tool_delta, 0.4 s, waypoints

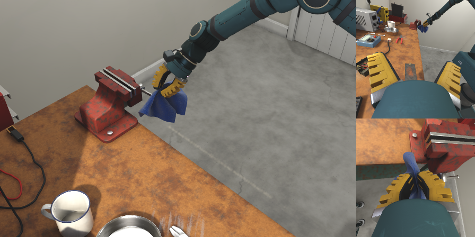R -58 754 941, -63 72 -27, -67 -34 66, 9. L 448 667 205, -67 11 74, 74 -5 67, 87. Camera 1756, -1 68 73, 100 1 0

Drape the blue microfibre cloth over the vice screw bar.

R490534513502501502499 L500500500500500500501
